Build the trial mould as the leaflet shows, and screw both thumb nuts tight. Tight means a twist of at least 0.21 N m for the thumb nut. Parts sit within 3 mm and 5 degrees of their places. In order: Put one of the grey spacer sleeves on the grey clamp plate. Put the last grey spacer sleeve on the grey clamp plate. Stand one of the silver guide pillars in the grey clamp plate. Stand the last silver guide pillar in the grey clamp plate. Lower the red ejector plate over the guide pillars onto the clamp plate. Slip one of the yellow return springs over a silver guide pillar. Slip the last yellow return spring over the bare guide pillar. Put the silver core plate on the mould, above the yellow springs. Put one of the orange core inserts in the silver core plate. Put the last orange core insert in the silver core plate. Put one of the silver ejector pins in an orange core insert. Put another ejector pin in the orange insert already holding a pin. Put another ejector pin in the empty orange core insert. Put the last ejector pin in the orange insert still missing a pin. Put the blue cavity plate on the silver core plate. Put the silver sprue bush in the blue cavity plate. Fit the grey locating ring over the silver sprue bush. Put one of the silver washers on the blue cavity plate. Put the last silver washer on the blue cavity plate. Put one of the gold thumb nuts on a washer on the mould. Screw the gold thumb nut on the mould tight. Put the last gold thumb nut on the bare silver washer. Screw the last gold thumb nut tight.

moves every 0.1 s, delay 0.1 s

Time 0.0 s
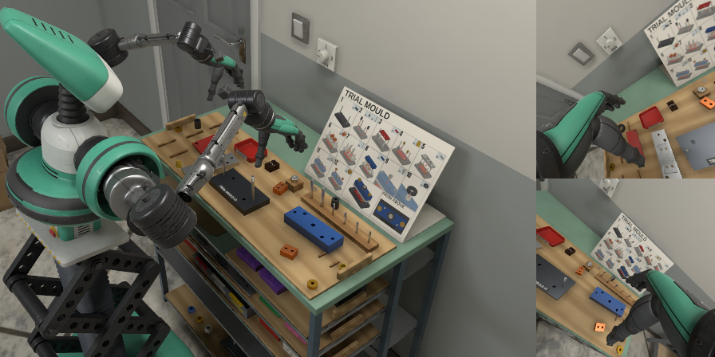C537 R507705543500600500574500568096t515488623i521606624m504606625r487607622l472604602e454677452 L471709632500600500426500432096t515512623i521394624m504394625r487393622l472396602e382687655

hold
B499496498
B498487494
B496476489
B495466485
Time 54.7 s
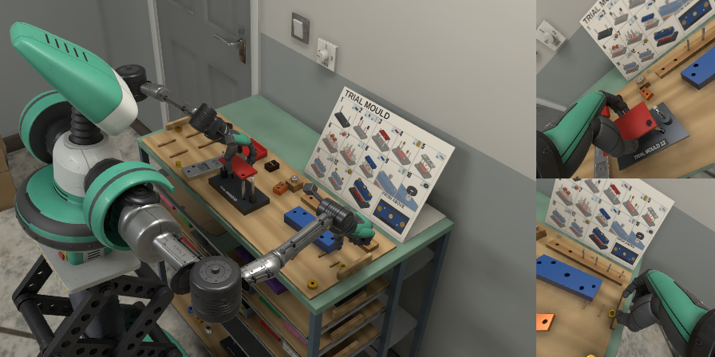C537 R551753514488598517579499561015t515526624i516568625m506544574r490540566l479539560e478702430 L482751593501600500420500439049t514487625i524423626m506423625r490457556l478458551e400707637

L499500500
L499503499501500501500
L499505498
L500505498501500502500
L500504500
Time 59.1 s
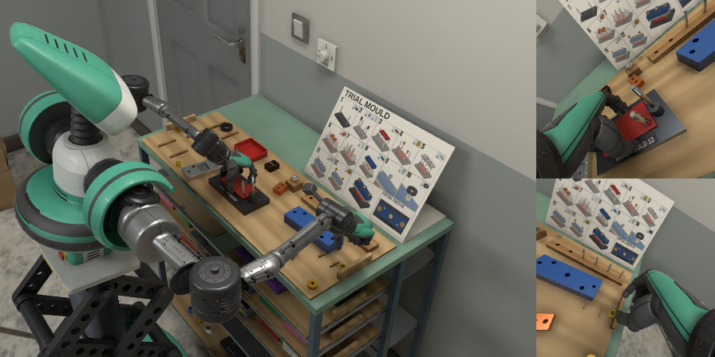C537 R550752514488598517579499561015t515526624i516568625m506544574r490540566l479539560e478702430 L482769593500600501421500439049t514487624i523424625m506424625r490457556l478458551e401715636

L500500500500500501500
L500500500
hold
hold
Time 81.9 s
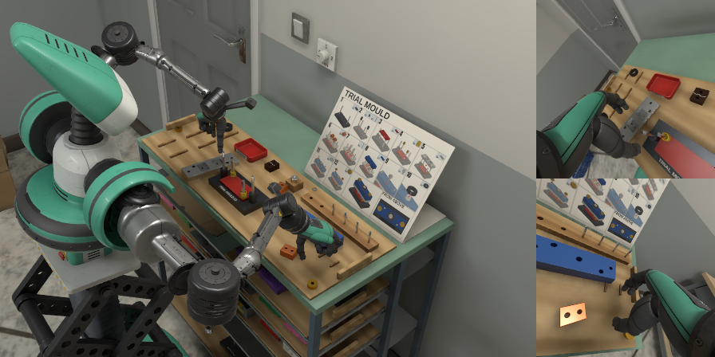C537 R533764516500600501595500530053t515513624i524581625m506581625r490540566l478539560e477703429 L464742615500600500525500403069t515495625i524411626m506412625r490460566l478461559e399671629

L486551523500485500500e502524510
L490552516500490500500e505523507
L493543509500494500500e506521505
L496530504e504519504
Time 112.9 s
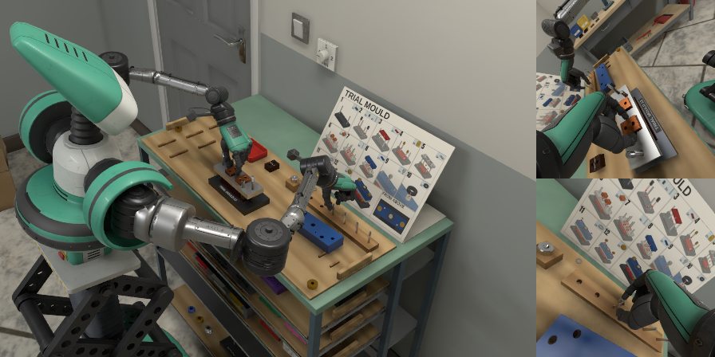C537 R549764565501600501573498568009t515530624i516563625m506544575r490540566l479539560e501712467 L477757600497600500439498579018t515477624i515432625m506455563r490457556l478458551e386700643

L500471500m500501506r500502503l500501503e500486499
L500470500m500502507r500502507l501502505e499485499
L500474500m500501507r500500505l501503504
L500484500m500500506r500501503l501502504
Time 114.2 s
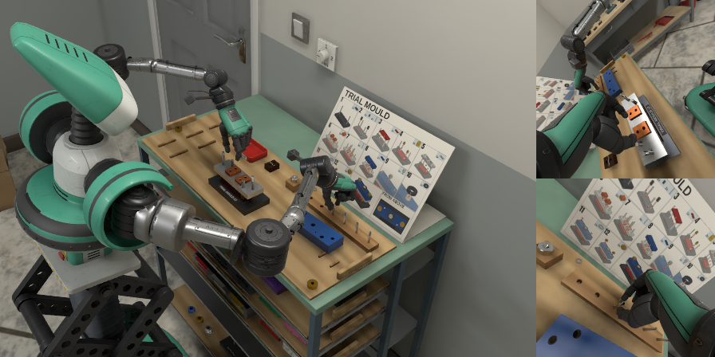C537 R549764565501600501573498568004t515533624i516560625m506544575r490540566l479539560e501712467 L477743600498600501439498579021t515478625i515428625m506457574r490460566l478461559e386694643

Ri500496500
Rt500503500
Rt500504500i501496500
Ri501496500
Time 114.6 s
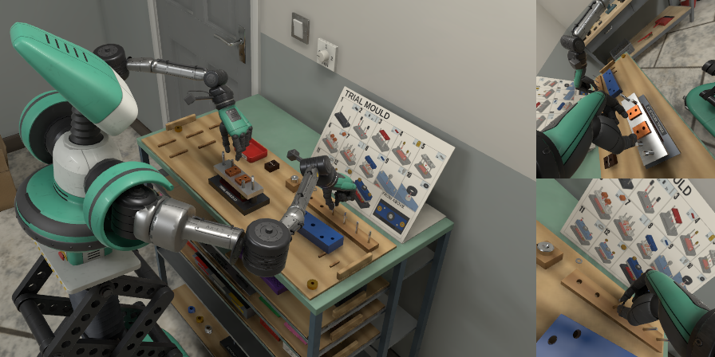C537 R549764565501600501573498568000t515536624i516556625m506544575r490540566l479539560e501712467 L477743600498600501439498579021t515478625i515428625m506457574r490460566l478461559e386694643

Rt500501500i500498500
Rt500502499i500497499m500500498r500500499l500500499
Rt500503499m500500497r500500497l500500498
Rt501505499i501496499m500500497l500500497
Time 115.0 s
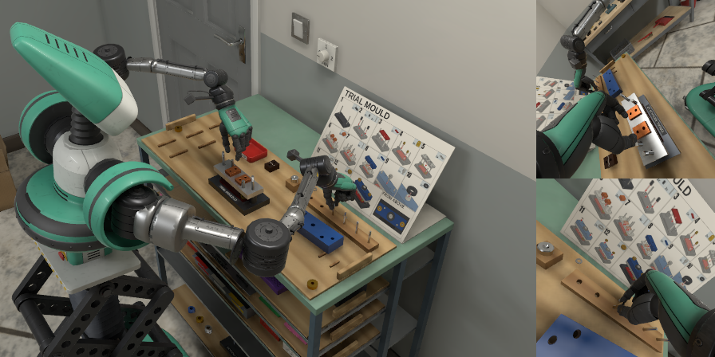C537 R549764565501600501573498568000t515537624i516555626m506544574r490540566l479539559e501712467 L477743600498600501439498579021t515478625i515428625m506457574r490460566l478461559e386694643

Rm500500497r500500497
Rt500505499r500501498l500500498
Rt500504499m500500498
Lt500501500i500498500m500500501
Lt499508501i501490502m499500509
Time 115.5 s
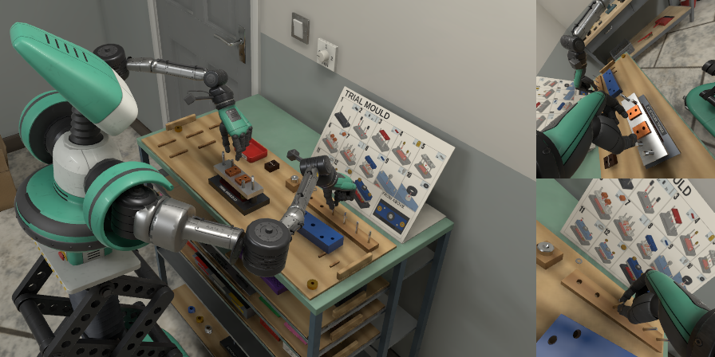C537 R549764565501600501573498568000t515538625i517555626m506544570r490541562l479539556e501712467 L477743600498600501439498579021t515478625i515428625m506457574r490460566l478461559e386694643

Lt499520502i503479502m498486535
Lt500528500i506472500m497459548
Lt501526497m500445540
Li506486497m502455517
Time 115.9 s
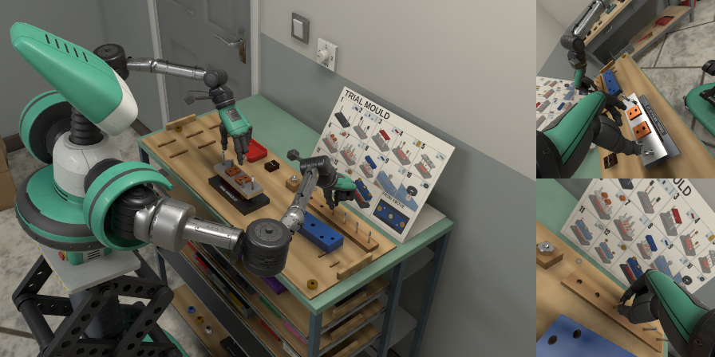C537 R549764565501600501573498568000t515538625i517555626m506544570r490541562l479539556e501712467 L477743600498600501439498579067t515501626i519403627m504434617r490460566l478461559e386694643

Lm502472502
Lm501487499
Lt500501500
R500498500 L499499503500497500500t500492501i500504501m500506500
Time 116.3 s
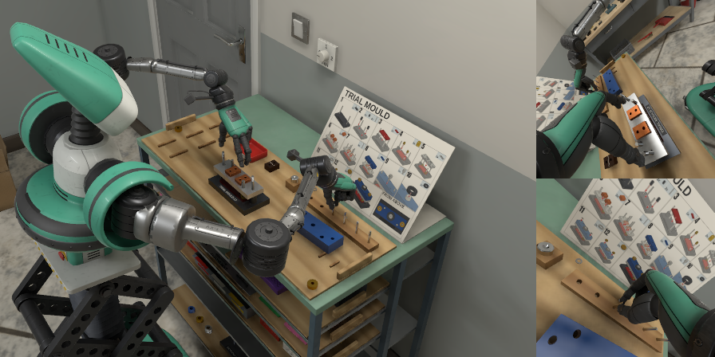C537 R549764565501600501573498568000t515538625i517555626m506544570r490541562l479539556e501712467 L477743600498600501439498579096t515512623i524394624m506395625r490460566l478461559e386694643

R500493500 L498498512500490500500t500486501i500509501m500512500
R498485501 L497499523500482500500i500512501m500512500
R493476503 L496503535500473499500t500490501i500512500m500512500
R484472507 L494509543500467499500i500511500m500512500e470494505
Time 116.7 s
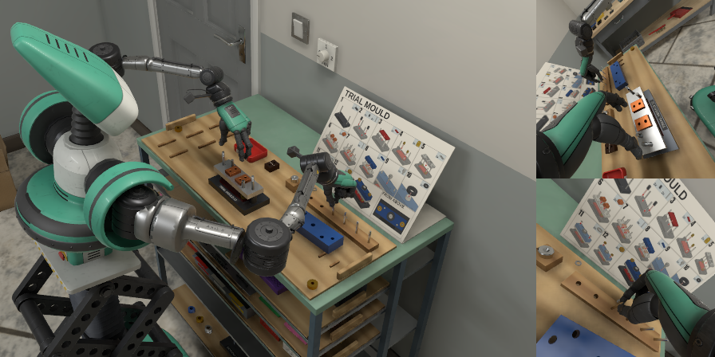C537 R549760566501600501573498568000t515538625i517555626m506544570r490541562l479539556e501711467 L476743606497600501426498567079t515500624i524405626m506406625r490460566l478461559e382693644

R469476515 L493514548500463499500i500511500m500512500
R456482521500499500500 L494518548501463499500t499499498i500512500m500512500
R449488525e503496512 L494520547501463500500t499494499i500511500m500511500
R448488525e504495518 L495520547501463499500t500491499i500505500m500505500
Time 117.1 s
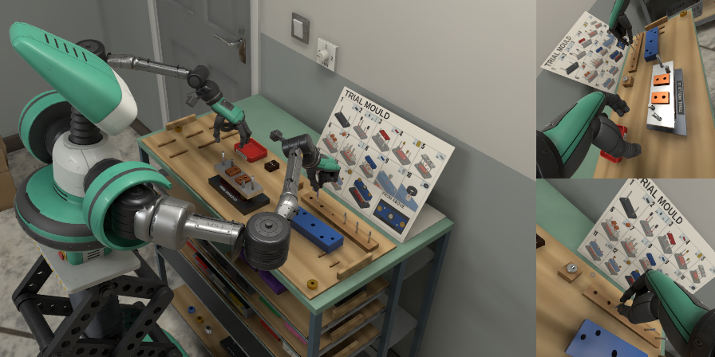C537 R535751572502600502573498568000t515538625i517555626m506544570r490541562l479539556e502709469 L474749625498600499403499522060t515495625i524420626m506421625r490460566l478461559e370692646

R447488526e504495523 L495519547501462499500t500490500i500505500m500504500
R447489525e504496526 L494521547501462499500t500489500
R448488525 L495519547502463500500t500498500i500504500m500503500
R448489525 L495519544502466500500i500501500m501500500
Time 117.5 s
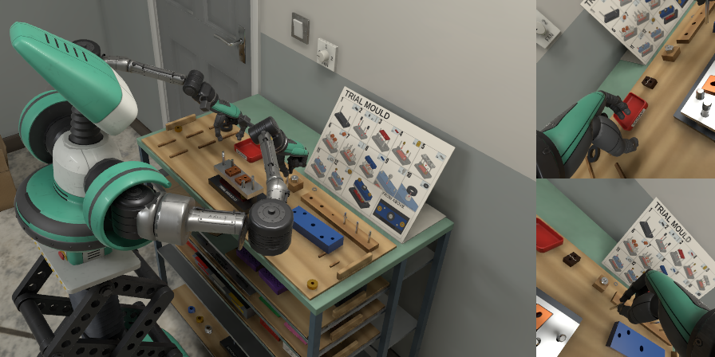C537 R514747582502600502573498568000t515538625i517555626m506544570r490541562l479539556e503707477 L472757644500600499405500470042t515483625i524426626m506427625r490460566l478461559e366692646

R448487526 L497513534502473500500t500497500
R448489525t501504499i500495498 L497510523501482500500i500502500m500501500
R449491524e495493542 L499504511501491500500t500499500i500500499m499500500
R454494522e494493538 Lt500498500i500500499
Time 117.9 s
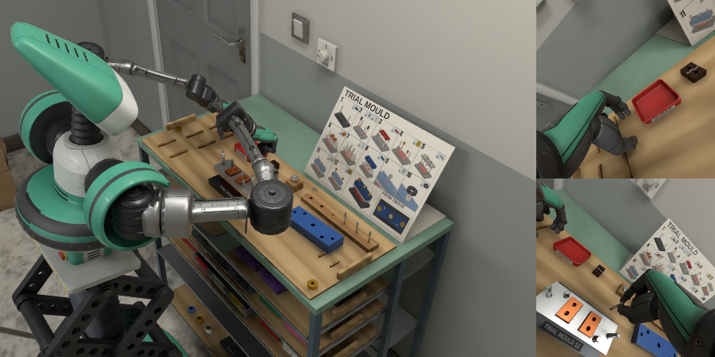C537 R493742593501600502573498568000t515538625i516555626m506544570r490541562l479539556e504706492 L470763657500600499420500440039t515481625i524427626m507427625r490460566l478461559e367694646

R463498518e493495532 Li500499500m500499500
R473502512
R484502507 L500500499
R491501504
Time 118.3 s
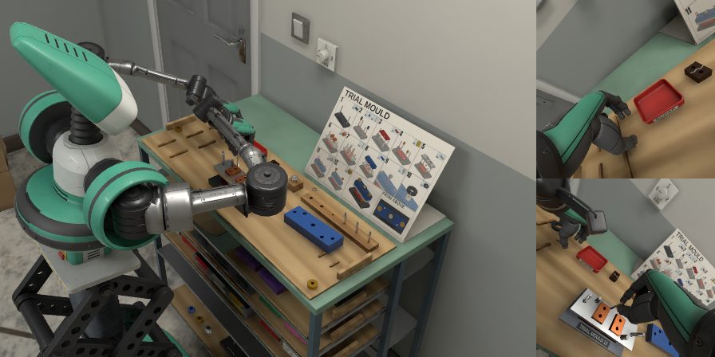C537 R479742600502600501573498568000t516538625i516555625m506544570r490541562l479539556e501704506 L470763657500600500421500439038t515480625i524427625m506427625r490460566l478461559e368694646

hold
hold
hold
hold
hold
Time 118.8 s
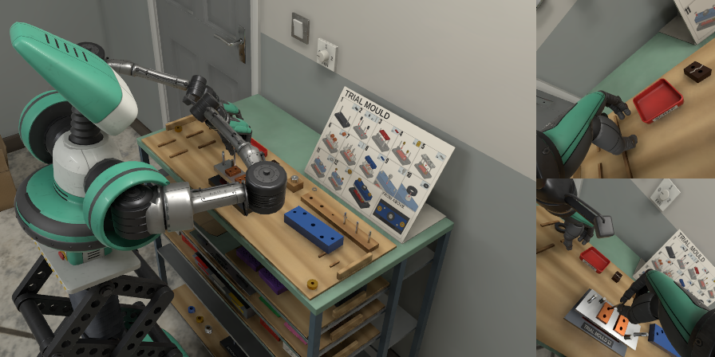C537 R477742600501600501573498569000t516538625i516555625m506544570r490541562l479539556e501704508 L470763657500600500420500439038t515480625i524427625m506427625r490460566l478461559e368694646

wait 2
R500501500
R500503500
R499505500501500500500
R499505500501500499500
R500505501501500499500
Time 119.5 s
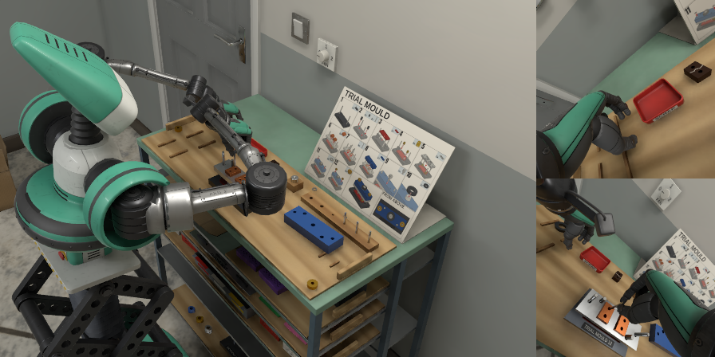C537 R477743600501600502573498568000t516538625i516555625m506544570r490541562l479539556e501705507 L470763657500600500421500439038t515480625i524427625m506427625r490460566l478461559e368694646

R500504501
R501504500
R501503499
R501502499
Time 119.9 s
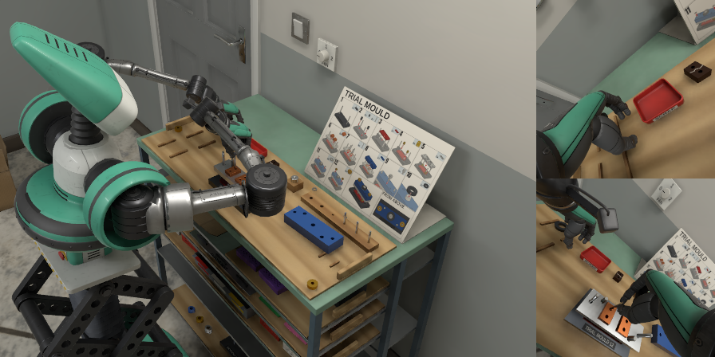C537 R477745601502600503573497568000t516538625i516555625m506544570r490541562l479539556e501706507 L470763657500600500420500439038t515480625i524427625m506427625r490460566l478461559e368694646

R500501500
R500501500
R499502500
R500502500
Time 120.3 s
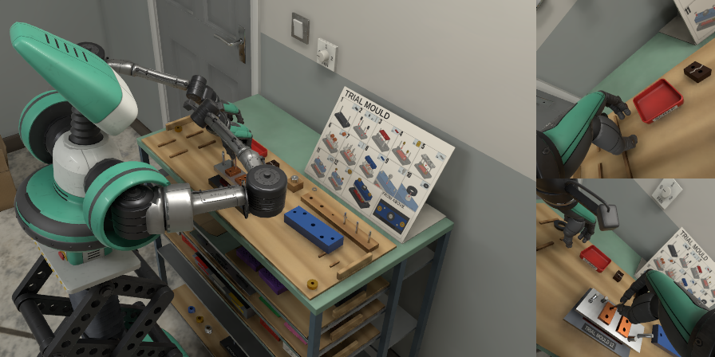C537 R478746601502600503573497568000t516538625i516555625m506544570r490541562l479539556e501706507 L470763657500600500420500439038t515480625i524427625m506427625r490460566l478461559e368694646

R500503500
R500503500
hold
hold
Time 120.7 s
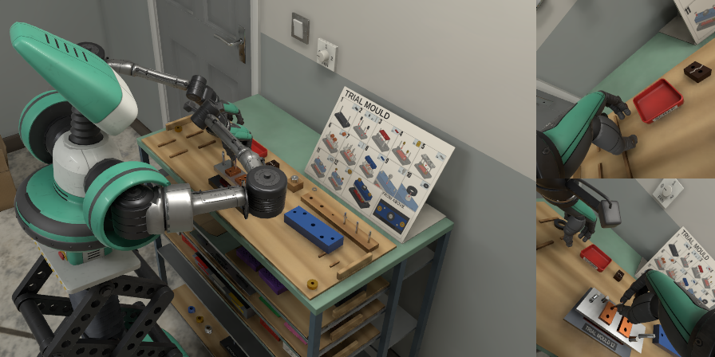C537 R478747601502600503573497568000t516538625i516555625m506544570r490541562l479539556e501707507 L470763657500600500420500439038t515480625i524427625m506427625r490460566l478461559e368694646

R500501500
R500507499
R500513499
R499517500
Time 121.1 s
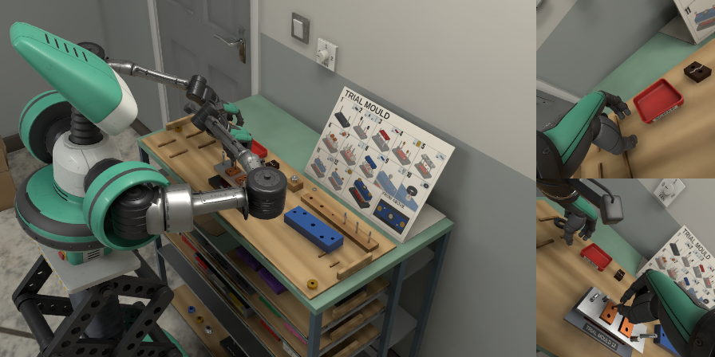C537 R478749600502600503573497568000t516538625i516555625m506544570r490541562l479539556e501707507 L470763657500600500420500439038t515480625i524427625m506427625r490460566l478461559e368694646

R499517500
R499514500
R500508500
R500503500
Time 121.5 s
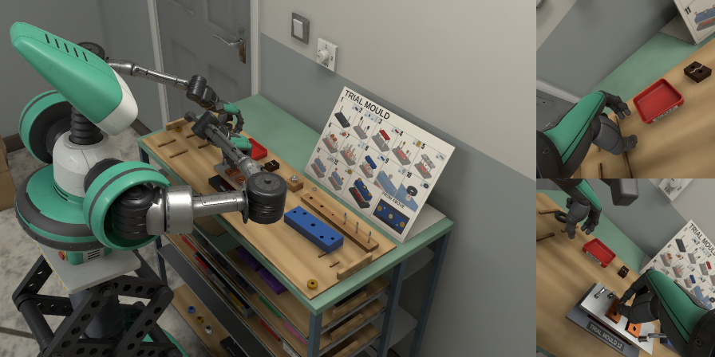C537 R477755601502600503573497568000t516538625i516555625m506544570r490541562l479539556e501711507 L470763657500600500420500439038t515480625i524427625m506427625r490460566l478461559e368694646

hold
hold
hold
R500501500500502500500t500503499i500497499
Rt500501500i500499500
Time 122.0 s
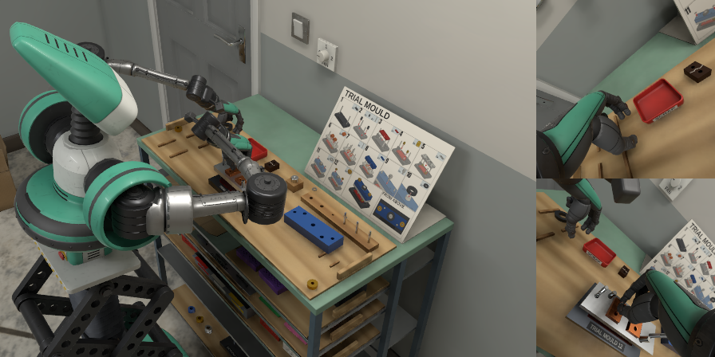C537 R477756601502600503573497568000t516538625i516555625m506544570r490541562l479539556e501711507 L470763657500600500420500439038t515480625i524427625m506427625r490460566l478461559e368694646

Rt500499500i500501500
R500500499500499500500t500498500i500501500
R500495499500498500500t501497500i500502500e501494498
R502488498t500496500
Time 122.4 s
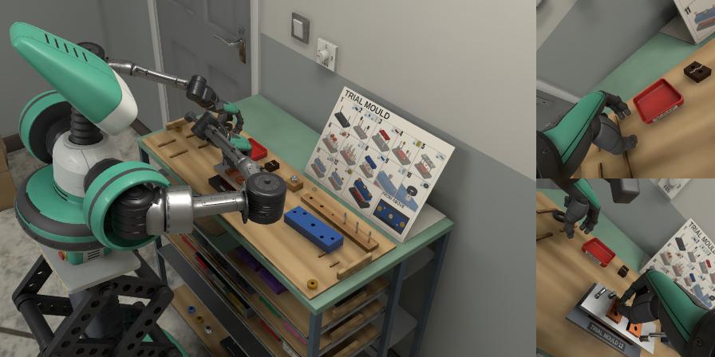C537 R477756601502600503574497568000t515537624i516557626m506544570r490541562l479539556e501711507 L470763657500600500420500439038t515480625i524427625m506427625r490460566l478461559e368694646

R512483493500499500500t500494500i499506500m500500501r500500501l500500501
R525483486500498500500t500494500i499506500m500500502r500500502l500500502
R538490479500497500500t500496500m500500502
R546499474500496500500m500500502r500500502l500500502
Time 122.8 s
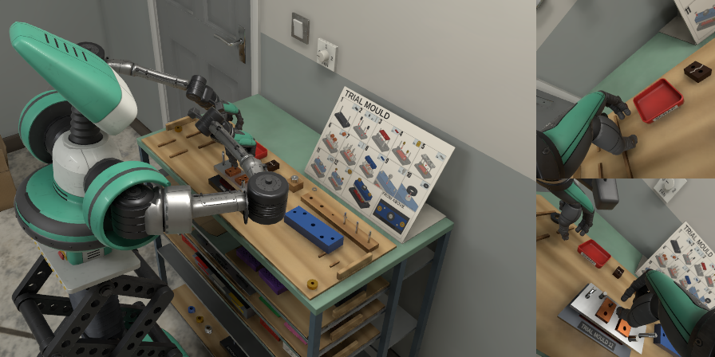C537 R482750598502600503572497569006t515531625i516561626m506544571r490541563l478539557e502708502 L470763657500600500420500439038t515480625i524427625m506427625r490460566l478461559e368694646

R548504472500495500500m500500502r500500502e505499452
R548505472500495500500 Le500498500
R548504473500496500500m500500502r500499501l501500501
R549504473500496500500
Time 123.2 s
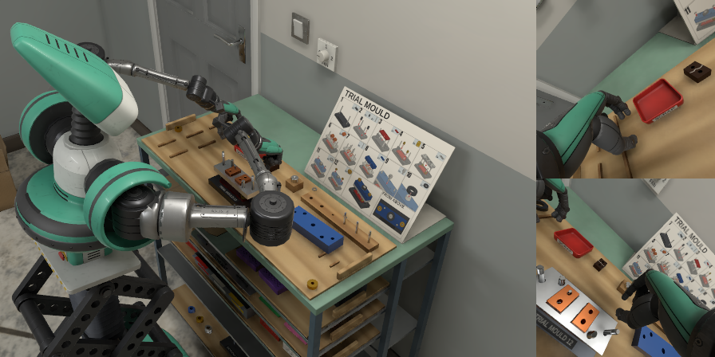C537 R501751587502600503567497574009t515530625i515563626m506544573r490541565l478539559e504708483 L470763657500600500421500439038t515480625i524427625m506427625r490460566l478461559e368694646

R549503472500495500500
R548504472499495500500e494497470
R548504472500496500500e494496475
R548504473500496500500
